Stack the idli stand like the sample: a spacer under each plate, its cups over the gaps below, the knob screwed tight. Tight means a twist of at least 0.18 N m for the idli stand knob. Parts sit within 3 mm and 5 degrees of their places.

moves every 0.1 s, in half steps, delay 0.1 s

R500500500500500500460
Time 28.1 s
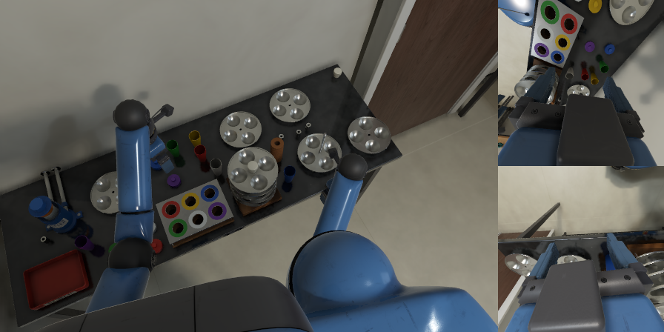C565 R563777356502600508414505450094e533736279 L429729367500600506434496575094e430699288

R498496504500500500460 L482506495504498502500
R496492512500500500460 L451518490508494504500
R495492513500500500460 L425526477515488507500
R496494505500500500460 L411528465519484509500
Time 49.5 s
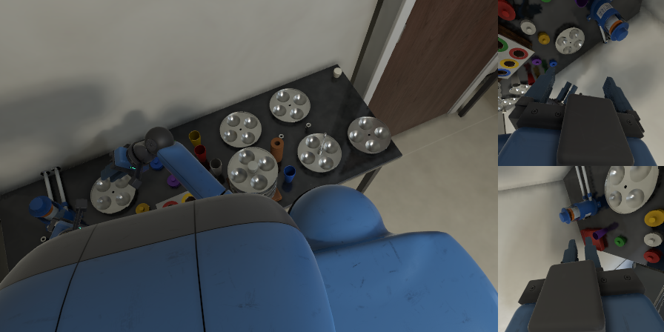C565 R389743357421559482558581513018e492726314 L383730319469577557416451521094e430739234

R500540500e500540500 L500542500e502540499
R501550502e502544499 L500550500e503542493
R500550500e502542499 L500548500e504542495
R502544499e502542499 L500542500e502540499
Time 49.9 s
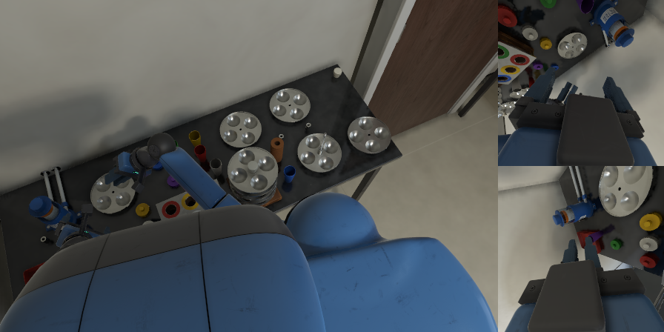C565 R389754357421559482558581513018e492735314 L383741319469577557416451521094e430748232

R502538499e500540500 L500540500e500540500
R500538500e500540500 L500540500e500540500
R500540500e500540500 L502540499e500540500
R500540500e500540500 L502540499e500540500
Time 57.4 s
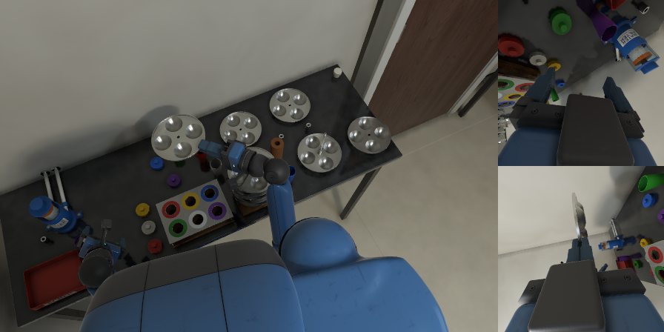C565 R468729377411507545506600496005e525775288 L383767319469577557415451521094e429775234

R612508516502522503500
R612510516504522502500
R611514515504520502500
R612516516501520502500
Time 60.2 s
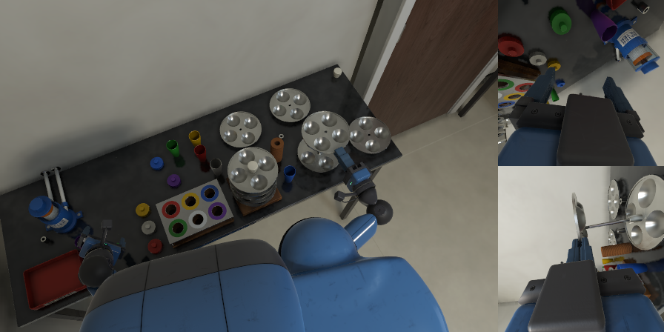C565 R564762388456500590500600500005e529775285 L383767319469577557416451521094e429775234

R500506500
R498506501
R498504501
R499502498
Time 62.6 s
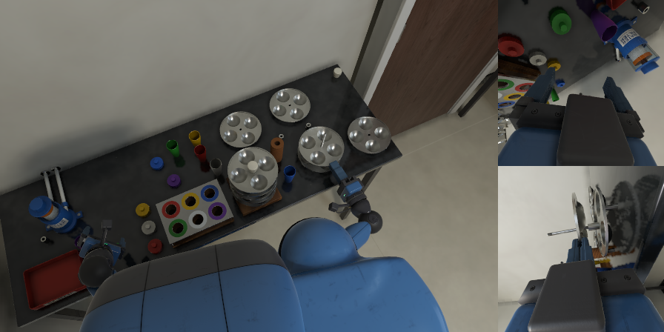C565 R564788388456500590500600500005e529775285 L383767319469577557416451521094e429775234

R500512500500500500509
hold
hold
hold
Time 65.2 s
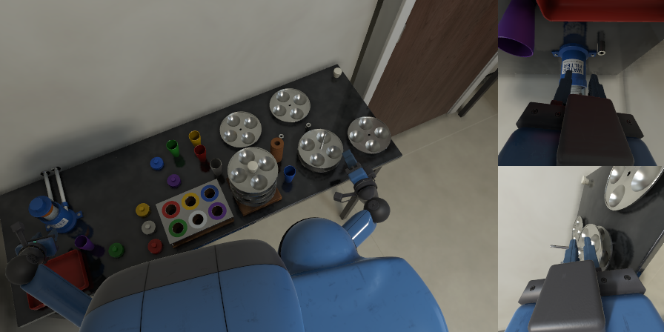C565 R576775393482530594559580485014e529775285 L327783326474575560406494467034e404769249

R498480518487504465500 L440544513506484488500
R487480506485504464500 L466542507502494496500
R479484491483502465500 L487526502
R475488478481500467500
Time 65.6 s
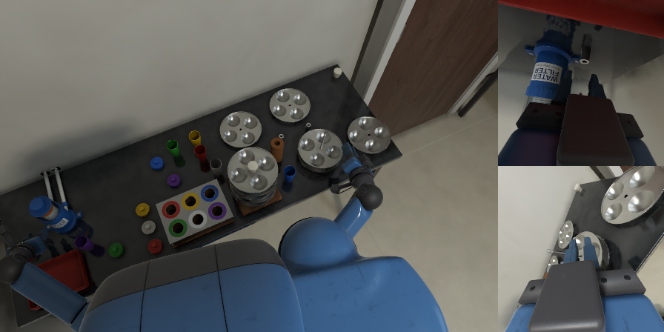C565 R573771394496545589579556475014e529775285 L318791327474575561408500461034e399767251

R474492474480500468500 L500500500
R472494474480498468500
R470494472478496469500
R469494470476496470500
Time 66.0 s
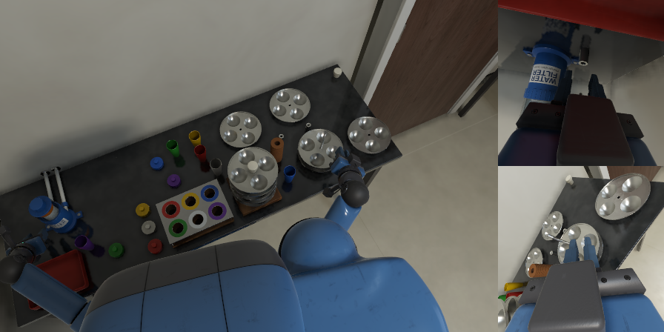C565 R567770389506557582589534470014e526775282 L318791327474575561408500461034e399767251

R471494469476494473500
R471492469474492474500
R471492469473490475500
R469492470474490477500
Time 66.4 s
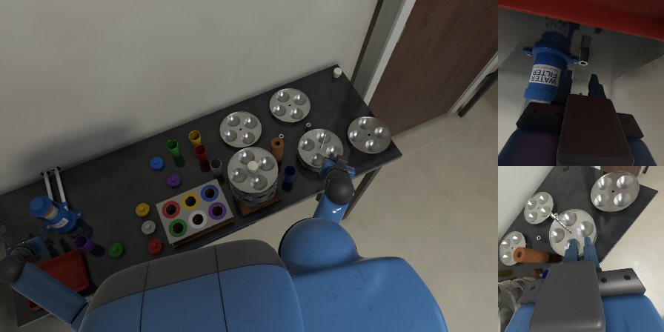C565 R561768382515569570595509471014e526775282 L318791327474575561408500461034e399767251

R472492474477492482500
R478494479482494488500
R489496488489496495500
R498498497496498498500
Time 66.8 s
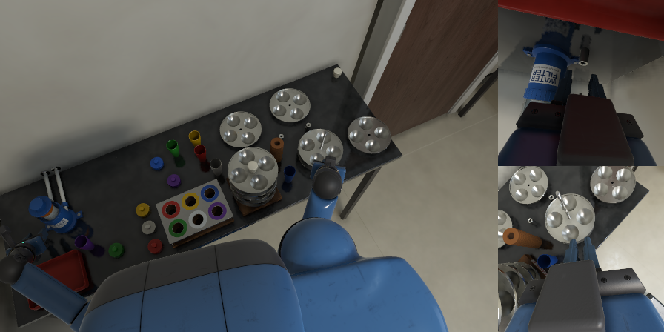C565 R556767378519576562597496475014e527775285 L318791327474575561408500461034e399767251

hold
hold
L500516500
L500534500
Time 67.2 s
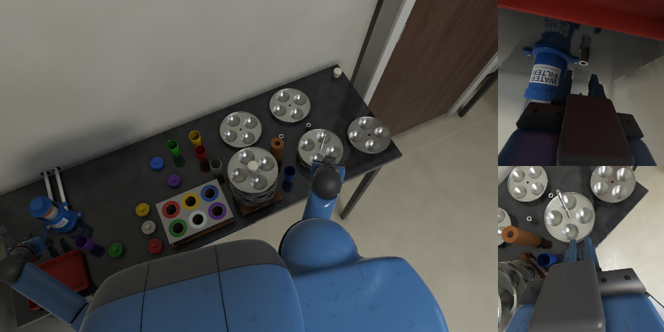C565 R556767378520576561597495475014e527775285 L318792328474575561408500461034e399767251

L502538499
L502532499
L500526500
L500518500
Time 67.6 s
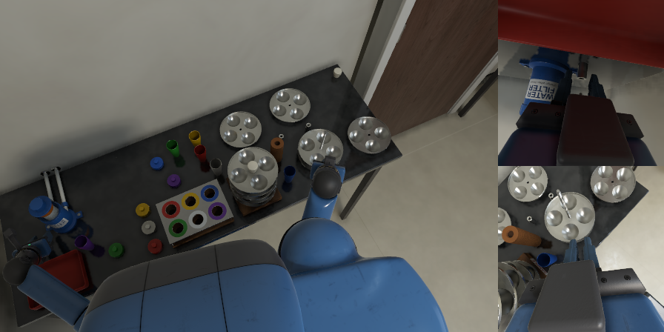C565 R556767378520576561597495475014e527775285 L318800328474575561408500461034e400768250

hold
L500502500
L500500500502500499466
hold
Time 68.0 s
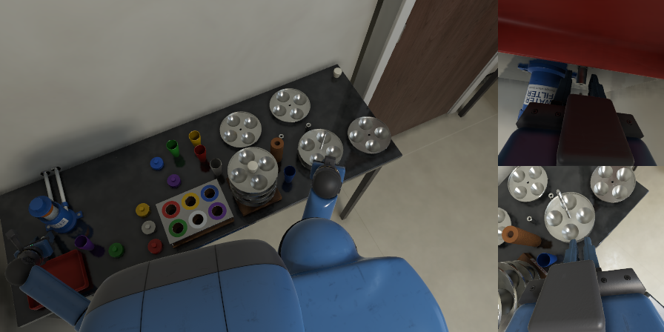C565 R556767378520576562597495475014e527775285 L318801328474575561408500461034e400768250

hold
hold
hold
hold
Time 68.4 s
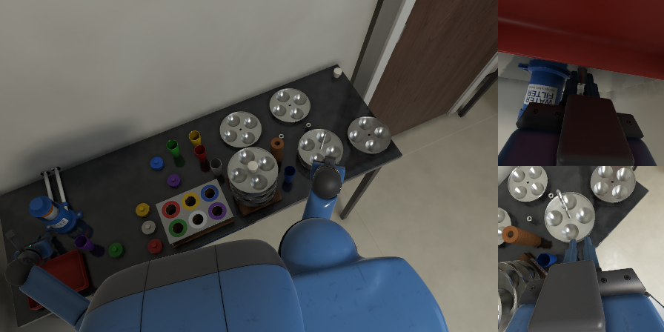C565 R556767378519576561597495475014e527775285 L318801328474575561408501461017e400768250

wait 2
L507472495
L514446488
L524432478
L535426470
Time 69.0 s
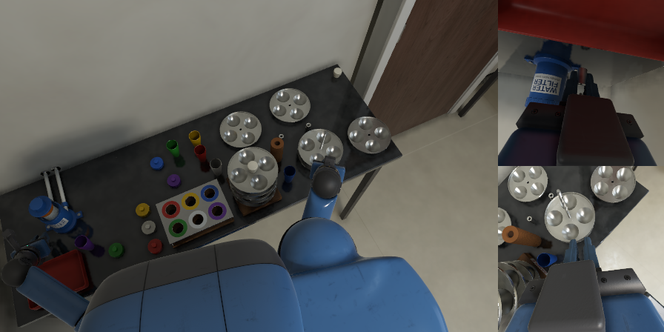C565 R556767378520576561597495475014e527775285 L321791325474575561408500461017e402769249

L542428466
L542436466
L536450472
L528462478
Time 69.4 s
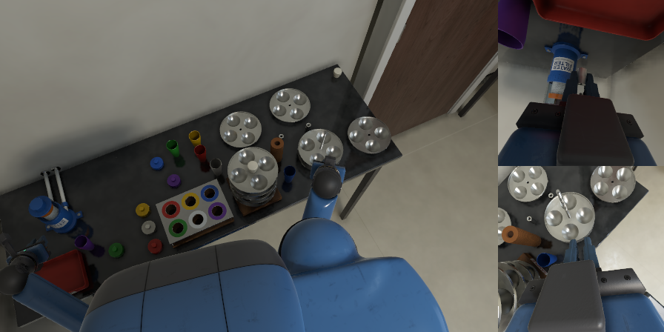C565 R556767378519576562597495475014e527775285 L329777318474575561408500461017e405770246

L516478488
L505494497
hold
hold
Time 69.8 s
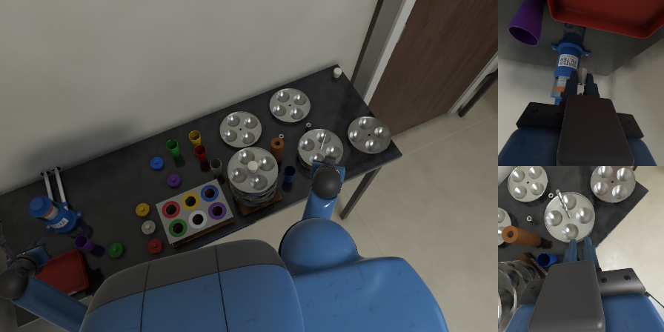C565 R556767378520576561597495475014e527775285 L331775316474575561408501461017e406771246

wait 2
B500499500
B500497501
B499493502
B497489504
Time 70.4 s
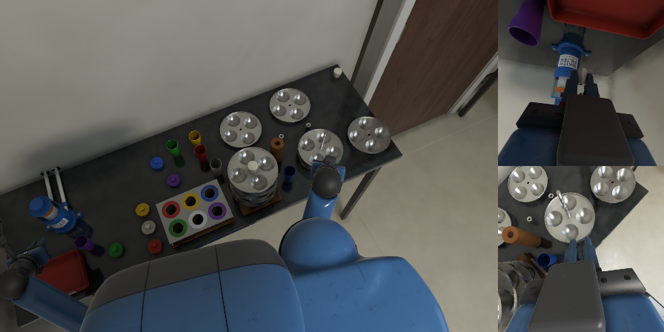C565 R557766379519576562597495476014e528775286 L332775316474575561408501460017e407771246

B496485505
B496481506
B495478507
B494475509
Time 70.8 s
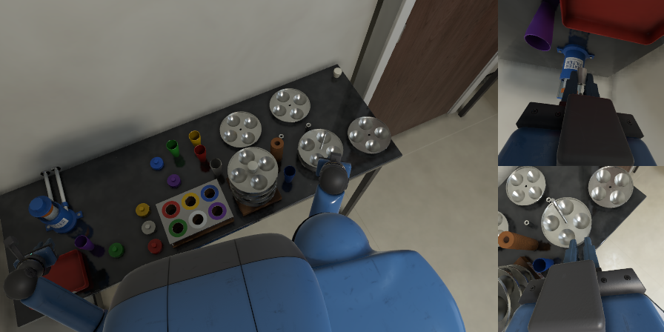C565 R562767382518576562597495477014e535775288 L339775316473575561409501459017e415771247

B493472510
B493469510
B492466511
B491463513
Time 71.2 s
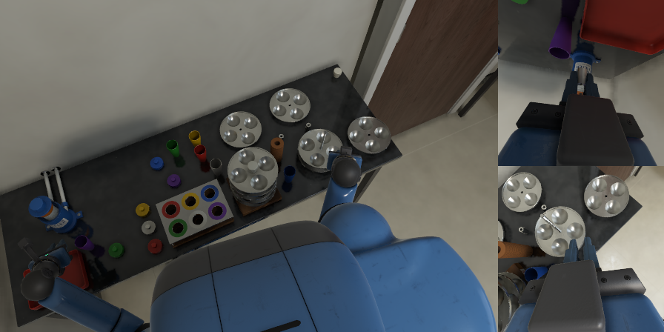C565 R572767389516576563598495481014e547775294 L351775314471575559410501456017e428771248

B490460514
B490458514
B490455515
B490453516
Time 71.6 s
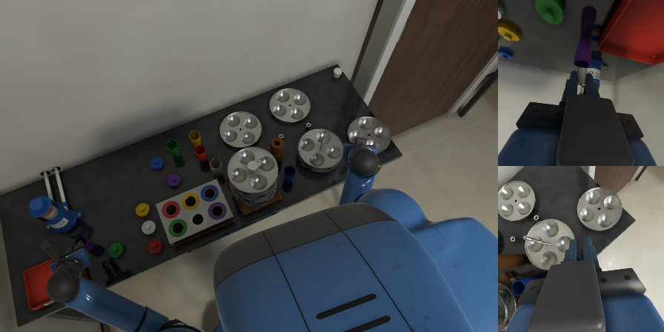C565 R583767396513576563599495485014e563775301 L365775313469575558412501452017e446771250

B489450517
B488449517
B488448517
B488447518
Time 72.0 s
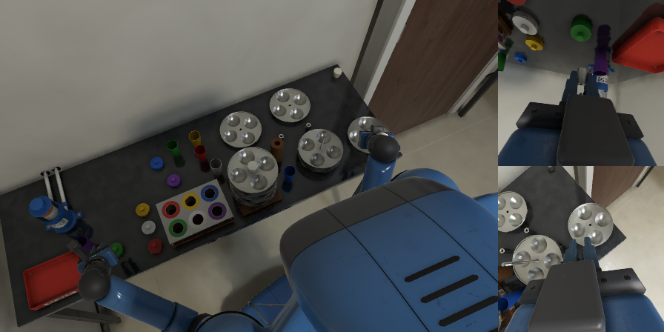C565 R597767407510576564599495490014e581775311 L383775313466575557415501448017e468771254

B488445519
B487444519
B487443519
B487443519
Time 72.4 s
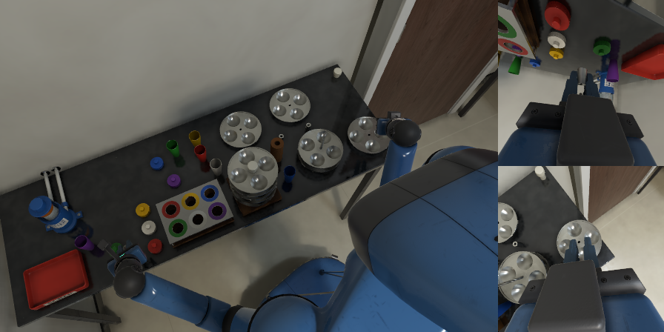C565 R611767420506576564600495496014e601775324 L403775314462575554418501443017e491771260

B487443519
B487443519
B487443519
B487444519
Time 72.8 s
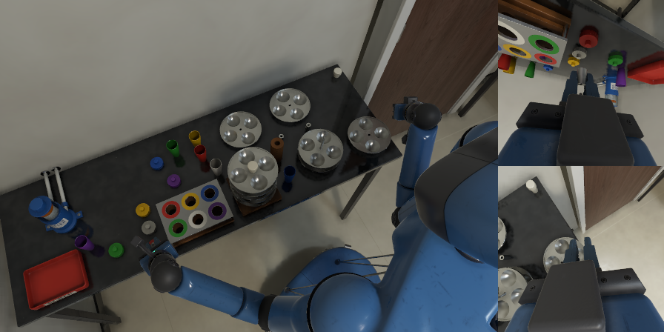C565 R625767434503576564600495502014e621775337 L424775316459575552422501438017e515771268

B488445519
B488447518
B488448518
B488449517
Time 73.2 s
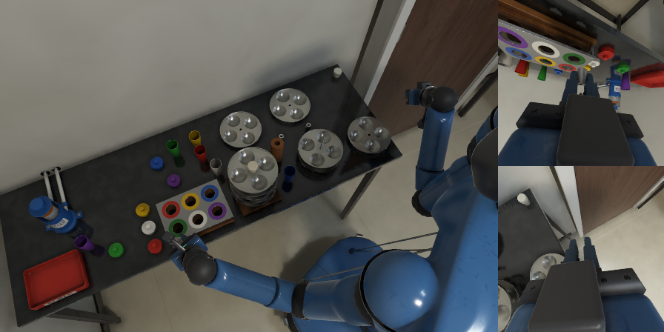C565 R637767449499576564600495507014e638775351 L443775319456575550425500434017e536771276

B489450517
B489452516
B489455515
B490457514
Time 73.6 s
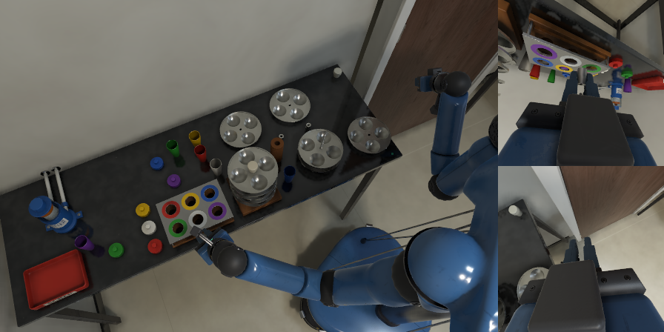C565 R649767463495576564599495513014e654775365 L462775323454575547429500430017e556771284

B491460514
B491462513
B492465512
B493468510
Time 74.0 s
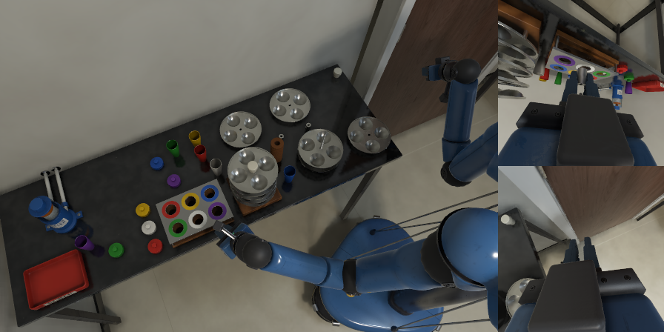C565 R655767473493576564599495516014e665775376 L474775326452575546431500427017e570771291

B493472509
B494475509
B495478508
B495481506
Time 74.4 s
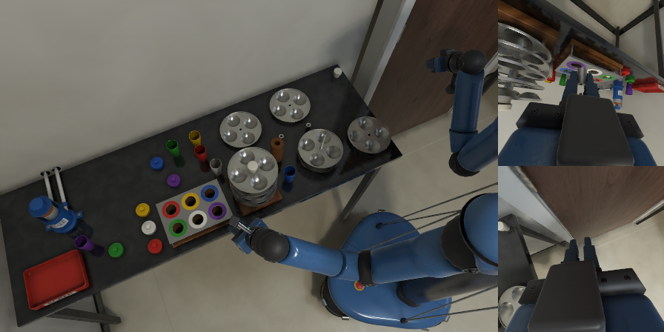C565 R660767480491576564598495519014e673775384 L483775329451575544433500425017e580771297

B496485505
B497489504
B498493503
B499496501
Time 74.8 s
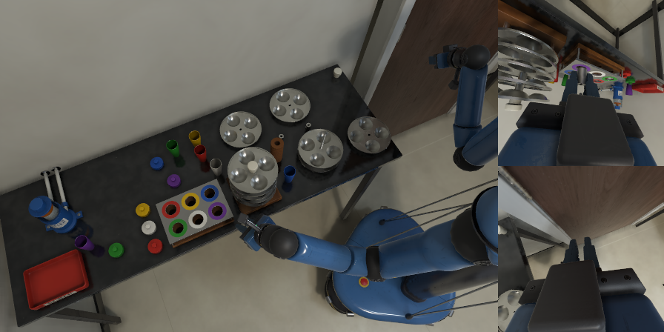C565 R662767484491576564598495520014e676775387 L487775330450575544434500425017e585771299

hold
hold
hold
hold
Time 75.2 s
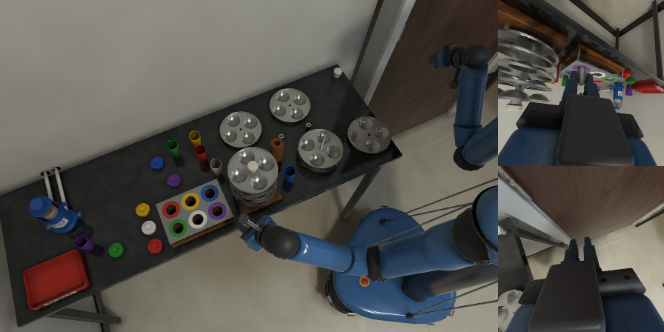C565 R662767484491576564598495520014e676775388 L487775330450575544434501425017e585771299

hold
L519472513500506500500
L540446528500514500500
L557436543500520500500
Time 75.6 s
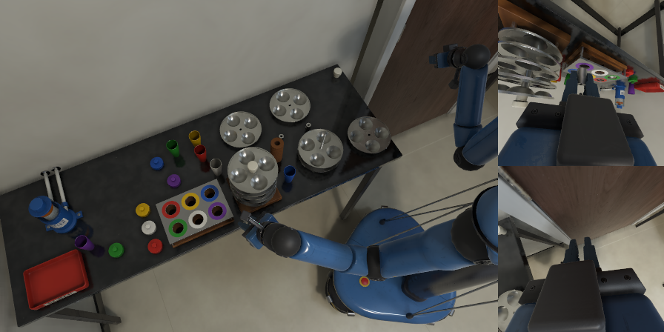C565 R662767484491576564598495520014e676775388 L491769333452575546431500428017e584770300

L566436556500524500500
L572446567500524500500
L575458575502524499500
L575472579500526497500
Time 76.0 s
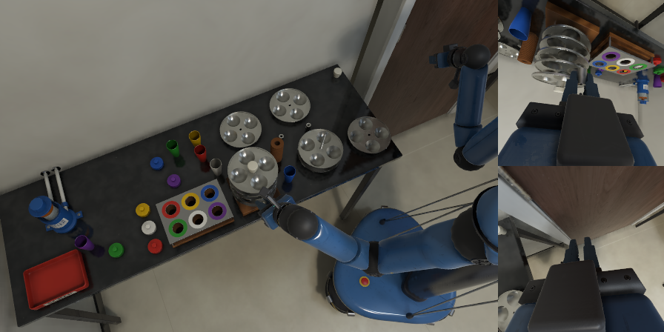C565 R662767484491576564598495520014e676775388 L506757347461575554419500441017e584770304

L576480583499526498500
L574486585500524500500
L574492587502524499500
L574494587502526499500
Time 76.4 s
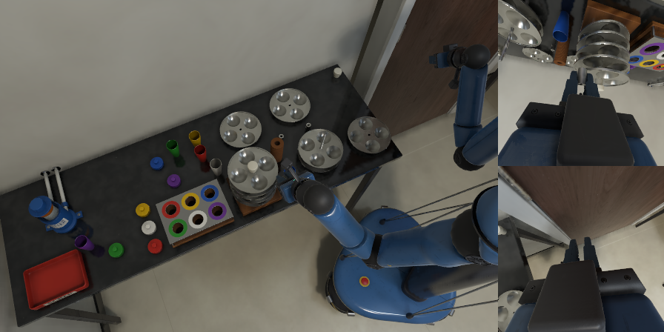C565 R662767484491576564598495520014e676775388 L524754368473575560409500459017e587770309

L573496586502526499500
L571498587500524500500
L572498589500524500500
L572498589502524499500
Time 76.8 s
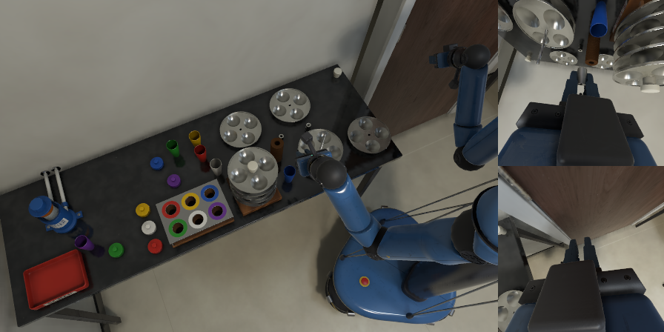C565 R662767484491576564598495520014e676775388 L538754385483575564403500474017e590770316

L570498585502524499500
L565502579500522500500
L557508570500520500500
L541512552502514499500
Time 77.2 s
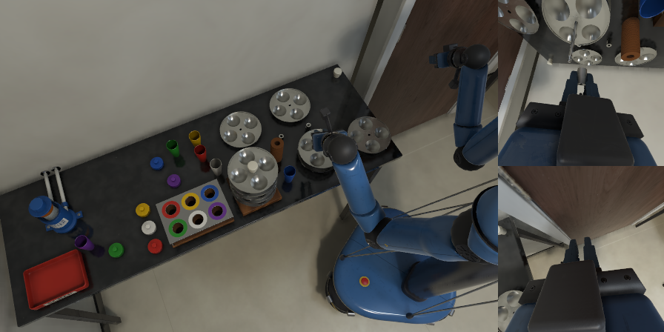C565 R662767484491576564598495520014e676775388 L552755403494575565400500490017e592769323

L526516530502508499500
L514514512
L504510502
hold
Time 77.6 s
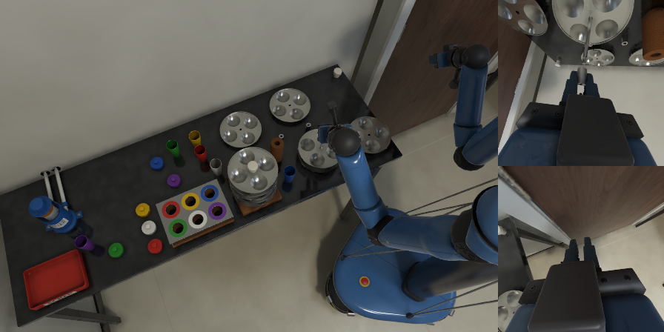C565 R662767484491576564598495520014e676775388 L556758407497575566400501494017e594769323

hold
L500500500
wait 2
L498506501
L498512501
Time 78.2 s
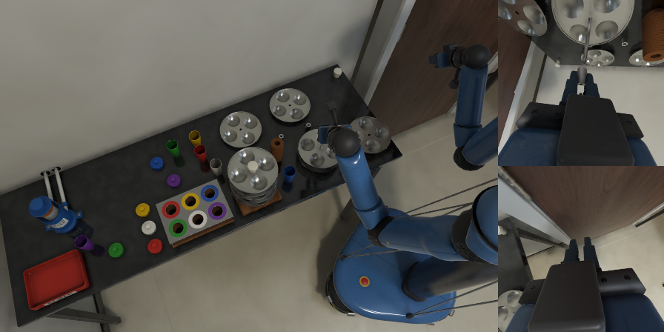C565 R662767484491576564598495520014e676775388 L556758407497575566400501494017e594769323

L498518501
L498522501
L500530500
L500538500
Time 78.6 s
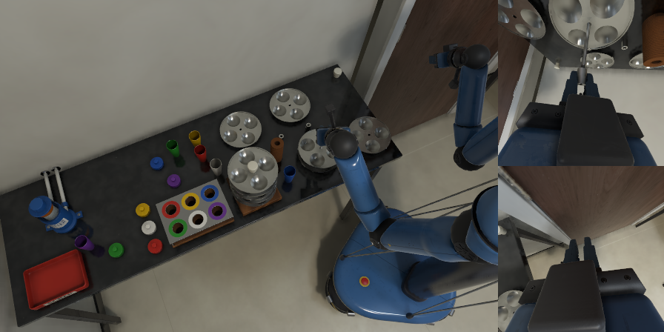C565 R662767484491576564598495520014e676775388 L556763407497575566400501494017e596770320

L502548499
L500556500
L500560500
L500560500
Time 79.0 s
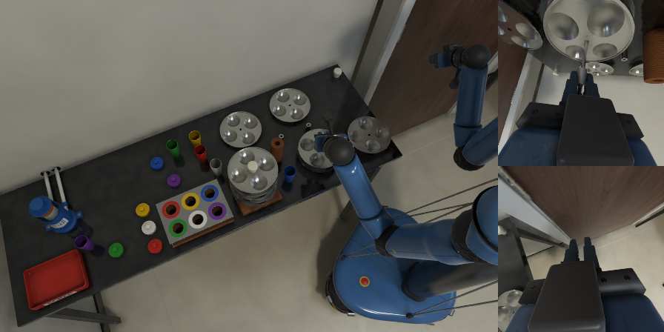C565 R662767484491576564598495520014e676775388 L556777407497575566400501494017e600773315

L500554500
L502544499
L500532500
L500522500500500500517
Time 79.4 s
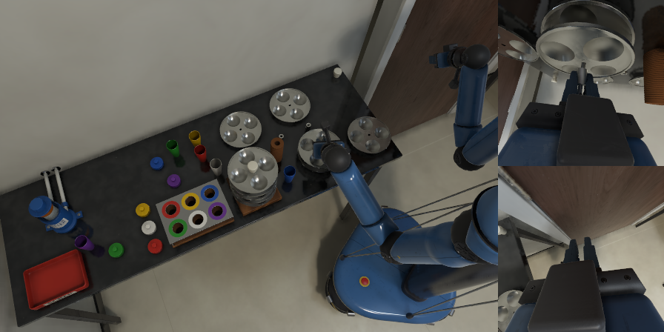C565 R662767484491576564598495520014e676775388 L556786407497575566400501494017e603774311

L499512498
hold
hold
hold
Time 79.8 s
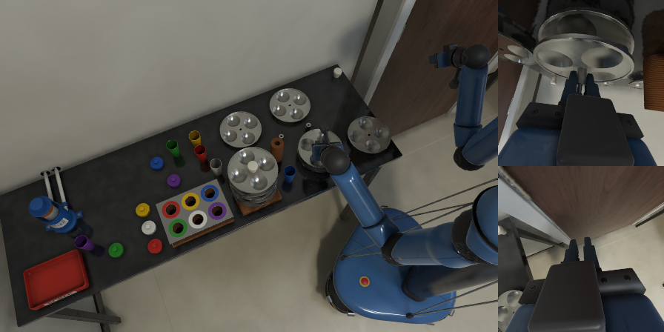C565 R662767484491576564598495520014e676775388 L556787407497575566400501494033e603774310

hold
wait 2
L505470482
L505444465501504502500
L506448467502514510500
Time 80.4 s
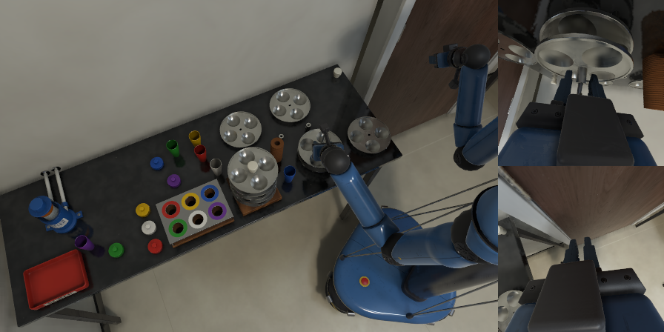C565 R662767484491576564598495520014e676775388 L556783405497575566400501494034e603774310

L507464478504526517484
L509472481505530521500
L512476482505530521500
L518484485507530520500
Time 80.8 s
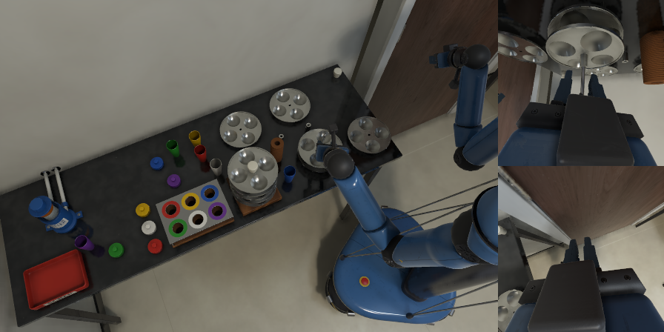C565 R662767484491576564598495520014e676775388 L558774399500572569402485515032e604774308

L524492485508532521500
L527502490508532521500
L529510496508530521500
L530514501508528521500
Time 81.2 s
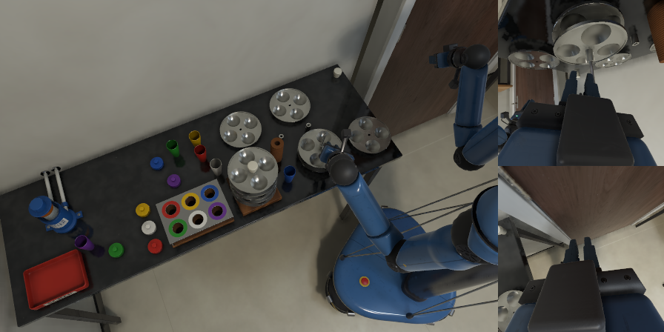C565 R662767484491576564598495520014e676775388 L564774397505568573412468536018e608775304

L530514504508528521500
L530512504509530523500
L532514504509530523500
L531512505511528522500
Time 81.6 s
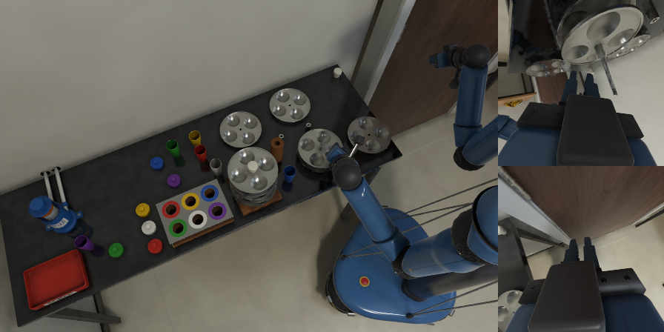C565 R662767484491576564598495520014e676775388 L570777397509566575427454550018e612775300

L531512505511528522500
L532510507511528522500
L532510507511528522500
L531510505512528524500
